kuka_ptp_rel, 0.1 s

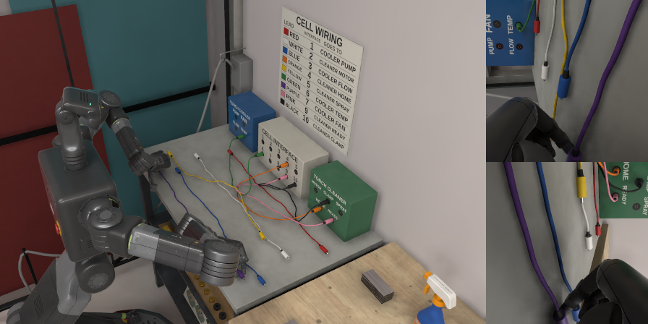R joints 92 53 -121 135 24 -106 71, 376 -320 13, 2 -71 -71, 100 3 0, 3, tips 15 34 125, 15 62 127, 6 43 74, -10 40 66, -21 39 60. L joints 92 55 -122 138 24 -109 75, 353 335 13, -2 71 -70, -100 -4 -1, 4, tips 15 -33 124, 15 -60 127, 6 -44 74, -10 -40 66, -22 -39 60. Torso joints 291. Base. Camera -131 -1243 1215, 40 70 -59, 87 -49 0

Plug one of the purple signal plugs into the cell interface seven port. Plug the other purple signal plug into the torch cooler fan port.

R: PTP_REL {A1 0.77, A2 0.27, A3 0.52, A4 -0.05, A5 0.76, A6 0.21, A7 -0.80}
R: GRIP(0.0)
R: SET_thumb({thumb_x 2.0, thumb_y 10.7, thumb_z -5.9})
R: SET_index({index_x 3.0, index_y -11.4, index_z -6.7})
R: SET_middle({middle_x 0.0, middle_y 0.0, middle_z -2.0})
R: SET_ring({ring_x 0.0, ring_y 0.0, ring_z -2.0})
R: SET_little({little_x 0.0, little_y -1.0, little_z -1.0})
L: PTP_REL {A1 0.72, A2 0.16, A3 0.56, A4 0.11, A5 0.81, A6 -0.03, A7 -0.66}
L: GRIP(0.0)
L: SET_thumb({thumb_x 0.9, thumb_y -11.3, thumb_z -3.8})
L: SET_index({index_x 2.0, index_y 11.3, index_z -4.8})
L: SET_middle({middle_x 0.0, middle_y 0.1, middle_z -2.3})
L: SET_ring({ring_x 0.0, ring_y 0.0, ring_z -2.8})
L: SET_little({little_x 0.8, little_y -1.0, little_z -2.0})
